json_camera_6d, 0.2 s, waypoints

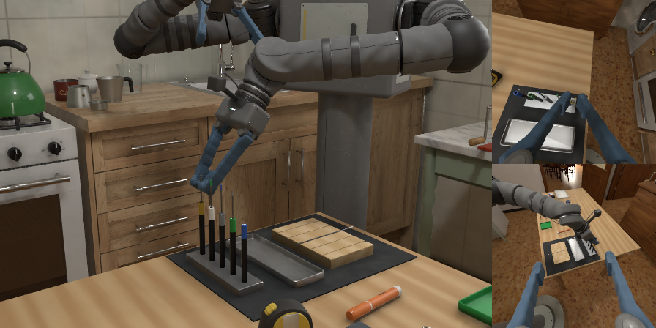R -30 -264 1213, 24 79 -56, -91 -2 -41, 124. L -75 35 1008, -49 87 -11, -58 -23 78, 13. Camera 459, 0 -96 -27
{"right": {"position": [-0.030, -0.264, 1.213], "rotation": [0.336, -0.610, -0.718, -0.912, -0.019, -0.410], "gripper": 0.124}, "left": {"position": [-0.075, 0.035, 1.008], "rotation": [-0.656, -0.443, -0.611, -0.578, -0.226, 0.784], "gripper": 0.013}}

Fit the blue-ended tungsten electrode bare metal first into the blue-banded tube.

{"right": {"position": [-0.030, -0.264, 1.213], "rotation": [0.336, -0.610, -0.718, -0.912, -0.019, -0.410], "gripper": 0.124}, "left": {"position": [-0.064, -0.004, 0.992], "rotation": [-0.655, -0.443, -0.612, -0.578, -0.226, 0.784], "gripper": 0.013}}
